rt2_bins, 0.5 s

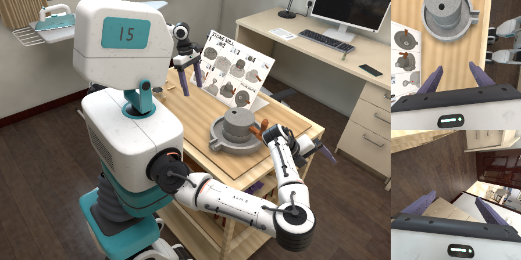R 518 -381 1005, 64 -31 -70, 63 -32 71, 128. L 459 238 1026, 7 -25 -96, -97 -26 0, 85. Base. Camera -256 -682 1780, 48 59 -65, 80 -60 4

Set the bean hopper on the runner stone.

0 128 128 128 128 128 128 0 106 221 110 127 128 103 86 128 128 128
